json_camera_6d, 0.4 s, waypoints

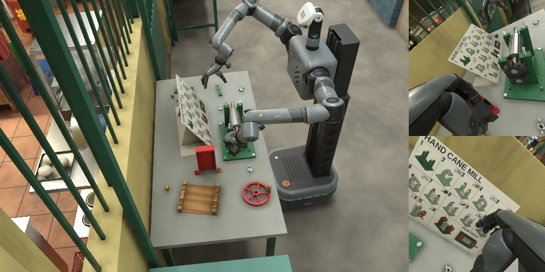R 61 -303 2067, 23 65 73, -97 19 13, 96, tips 17 -12 122, 29 106 123, 6 107 124, -18 107 121. L 145 59 1719, 8 68 73, 71 47 -52, 28, tips 16 -24 123, 26 -69 124, 6 -69 124, -14 -42 56. Base. Camera 1547, -9 -68 -73
{"right": {"position": [0.061, -0.303, 2.067], "rotation": [0.054, 0.737, -0.674, -0.973, 0.192, 0.132], "gripper": 0.096, "thumb": [0.017, -0.012, 0.122], "index": [0.029, 0.106, 0.123], "middle": [0.006, 0.107, 0.124], "ring": [-0.018, 0.107, 0.121]}, "left": {"position": [0.145, 0.059, 1.719], "rotation": [0.695, -0.562, 0.449, 0.715, 0.468, -0.520], "gripper": 0.028, "thumb": [0.016, -0.024, 0.123], "index": [0.026, -0.069, 0.124], "middle": [0.006, -0.069, 0.124], "ring": [-0.014, -0.042, 0.056]}, "base": [0.000, 0.000, 0.000]}

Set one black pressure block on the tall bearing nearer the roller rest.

{"right": {"position": [-0.005, -0.359, 2.180], "rotation": [0.038, 0.736, -0.676, -0.985, 0.142, 0.099], "gripper": 0.096, "thumb": [0.017, -0.013, 0.122], "index": [0.029, 0.106, 0.123], "middle": [0.006, 0.107, 0.124], "ring": [-0.018, 0.106, 0.121]}, "left": {"position": [0.155, -0.064, 1.776], "rotation": [0.931, -0.313, 0.187, 0.355, 0.663, -0.659], "gripper": 0.013, "thumb": [0.020, -0.055, 0.112], "index": [0.025, -0.052, 0.120], "middle": [0.006, -0.053, 0.118], "ring": [-0.013, -0.042, 0.056]}, "base": [0.000, 0.000, 0.000]}
